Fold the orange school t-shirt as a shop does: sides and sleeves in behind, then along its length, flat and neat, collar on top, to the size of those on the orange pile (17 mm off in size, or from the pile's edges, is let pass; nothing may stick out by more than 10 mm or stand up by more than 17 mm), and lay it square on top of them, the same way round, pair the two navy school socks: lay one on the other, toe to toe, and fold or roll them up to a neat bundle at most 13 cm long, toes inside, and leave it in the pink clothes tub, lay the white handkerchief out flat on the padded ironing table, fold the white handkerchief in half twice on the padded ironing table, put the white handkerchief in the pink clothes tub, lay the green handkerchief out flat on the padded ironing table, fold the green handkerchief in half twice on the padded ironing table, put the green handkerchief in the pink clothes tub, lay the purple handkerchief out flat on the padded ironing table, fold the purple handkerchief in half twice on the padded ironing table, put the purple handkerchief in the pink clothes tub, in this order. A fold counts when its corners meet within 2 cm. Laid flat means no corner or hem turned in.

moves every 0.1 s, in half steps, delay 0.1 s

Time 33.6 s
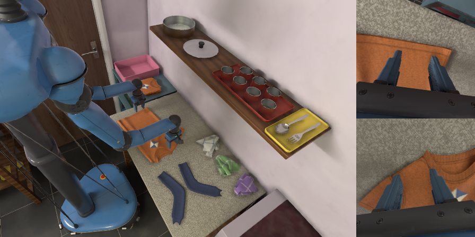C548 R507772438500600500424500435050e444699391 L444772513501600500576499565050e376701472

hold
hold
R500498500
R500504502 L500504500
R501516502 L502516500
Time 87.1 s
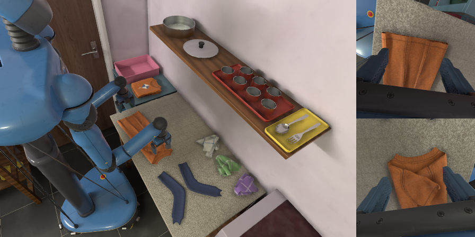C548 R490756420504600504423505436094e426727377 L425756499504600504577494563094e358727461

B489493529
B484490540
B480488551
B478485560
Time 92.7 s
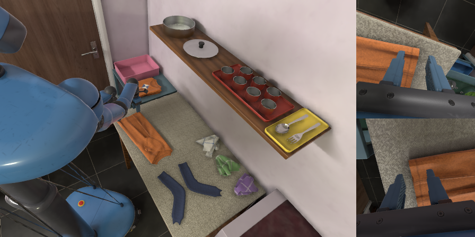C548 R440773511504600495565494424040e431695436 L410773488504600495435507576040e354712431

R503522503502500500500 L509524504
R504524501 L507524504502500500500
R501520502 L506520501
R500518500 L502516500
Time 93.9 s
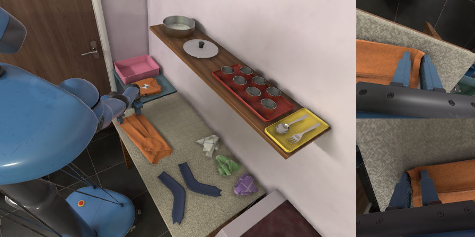C548 R441782511504600497565495424020e433689441 L413782488503600496435505576021e358709433

R505502495 L503502497
R505504495500500500495 L501504496500500500495
R506504493 L503504495
R506504491 L503504495500500502495
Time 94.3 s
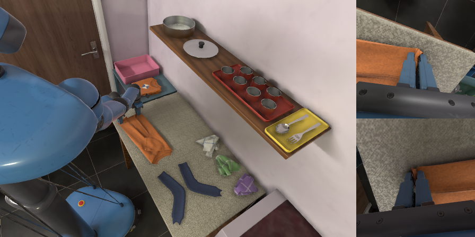C548 R442782510504600497565495424009e433692439 L414782487504600496435506576009e358709432

R506504491 L503504495
R506504493 L503504495
L501504494
hold
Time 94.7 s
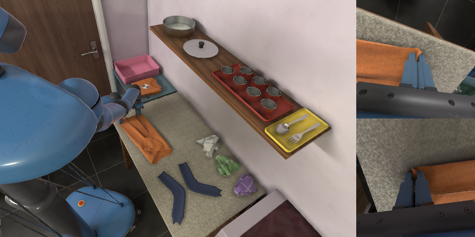C548 R443782509504600497565495424008e433694437 L414782486503600496435505576004e359709432

hold
hold
hold
R503490495500500502500 L501492496502500500500
R503478495501500502500 L501478494504500501500
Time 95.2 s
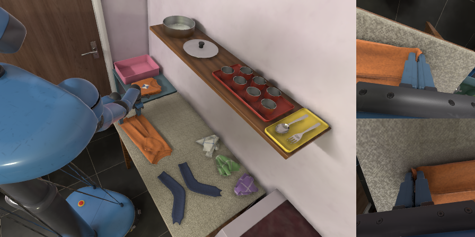C548 R443781509503600497565496424008e433696436 L415781486503600497435505576004e358710431

R503472497503500503495 L503470495506500501500
R501468496503500503500 L503468497506500500500
R501468496503500503500 L500470498504500499490
R500470498 L500470498504500501500
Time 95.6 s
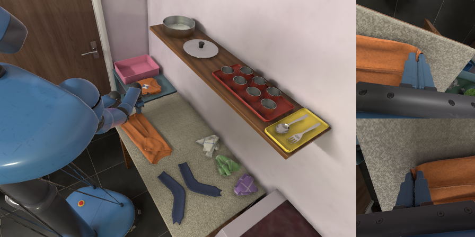C548 R444775508501600499565499424007e433700431 L415776485503600501435502576004e357711429

R503468497502500500500 L503468495504500499500
R506468491 L506468491505500497500
R509468490 L509468490503500497500
R509466490 L509466490503500497500
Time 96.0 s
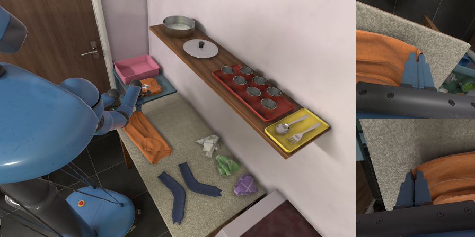C548 R444768507501600501565500424004e434704428 L416769484504600504435500576004e356713426

R509466490 L508466492503500495500
R509466490 L506468491503500495500
R506466491 L507468489503500497500
R507468489 L509468490503500497500
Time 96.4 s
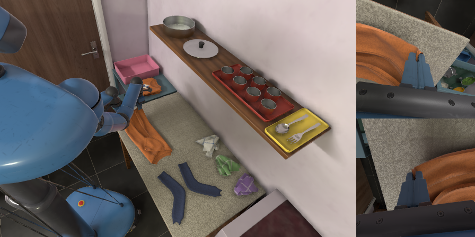C548 R446761505501600501565500424004e434706425 L418761482508599507435500576004e355714424

R512470486501500502500 L512468486505500497500
R515472483503500505500 L515470481508502500500
R518472480503500505500 L517472482508502500500
R518474480503500503500 L518474480508500500500
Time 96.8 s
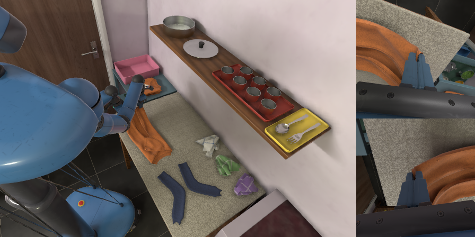C548 R449754502498600502565503424004e436707423 L421754479509599511436497577004e356715422

R515474481503500503500 L515474481508500500500
R515472481503500503500 L515474481508500500500
R516474479503500503500 L515474481507500498500
R515476481503500503500 L513474481506500500500
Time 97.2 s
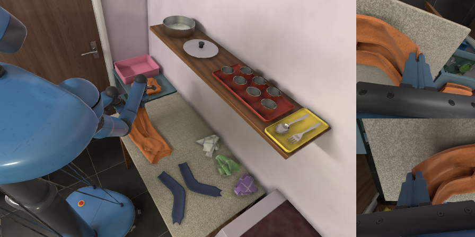C548 R453748497496600505565507424004e437710419 L425748474510598517436493576004e357715419

R509484490503500503500 L509484488
L505494497502500500500
R500500500
hold
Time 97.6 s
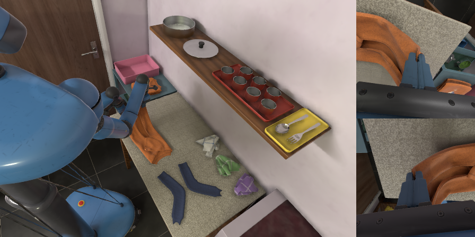C548 R454745495495600507564509424004e439711417 L426746472510598520436491576004e358715418

R500500500 L498500500
hold
hold
B498498500
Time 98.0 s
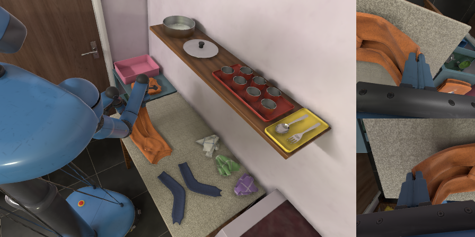C548 R454746495495600507564509424004e439711417 L426746472510598520436491576004e358715418

B495493500
B490486500
B486480500
B482475500
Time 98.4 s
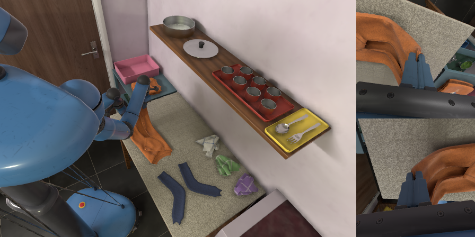C548 R457746492495600507565508424004e441711414 L429746469510598519436492576004e361715415

B479470500
B476467500
B474464501
B472462501
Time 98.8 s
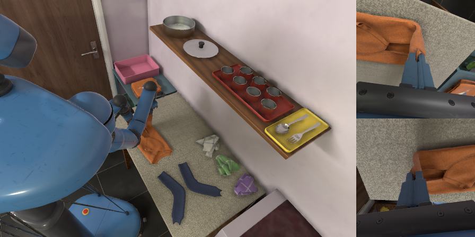C548 R469746479495600507564509424004e451711402 L440746456510598520436491576004e371715403

B472460500
B472461500
B472462500
B473464500
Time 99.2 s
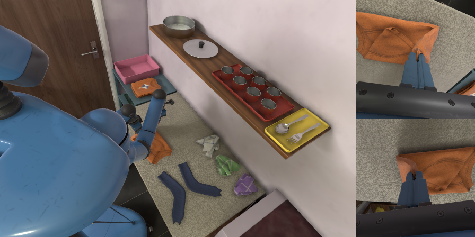C548 R483746462494600507565509424004e465711386 L455746439510598520436491576004e385715387

L498500501 B476466500
B479470500
B482475500
B485480500
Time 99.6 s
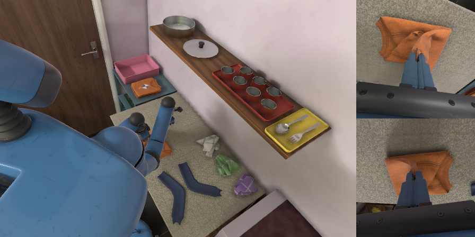C548 R495745448494600507565509424004e478711372 L466746425510597520436491576004e397715373

B489485500
B494491500
hold
hold
